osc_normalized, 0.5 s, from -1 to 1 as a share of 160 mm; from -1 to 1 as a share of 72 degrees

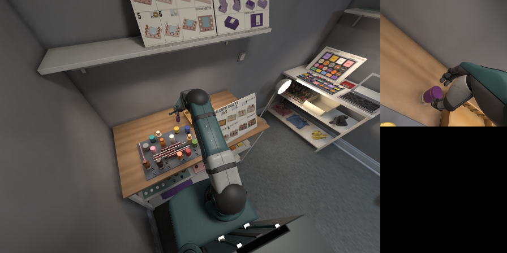R 752 1 98, 2 -2 -100, 100 0 2, 46, tips 15 16 124, 24 77 125, 7 78 125. Base. Head -19 51. Camera 12 148 860, 60 -21 -77, -33 -94 0

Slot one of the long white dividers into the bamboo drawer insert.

[-0.001, 0.000, 0.095, 0.000, 0.000, 0.000, 0.04, 0.000, 0.000, 0.000, 0.000, 0.000, 0.000, 0.000, 0.000, 0.000, 0.000, 0.000, 0.000, 0.000, 0.000]
